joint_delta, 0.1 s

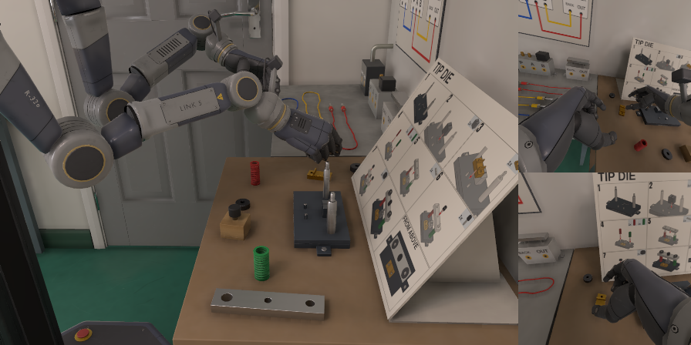R joints -46 33 10 61 -28 -47 81, 579 163 75, 24 56 -79, 92 -38 1, 34, tips 15 13 125, 15 81 126, 7 43 74, -10 40 66, -21 39 59. L joints 19 10 28 103 51 -92 -4, 448 289 154, 19 -72 -67, -97 -26 0, 31, tips 15 -15 124, 15 -78 125, 6 -44 74, -10 -40 66, -21 -39 60. Torso joints 593. Base. Camera 511 -722 468, -7 89 -45, 100 6 -3

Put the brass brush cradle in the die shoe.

R525497489451558572428512t500492500i499508500m500500500r500500500l500500500 L500500500500500500500501t500500500i500500500m500500500r501500499l500499500 B500500500
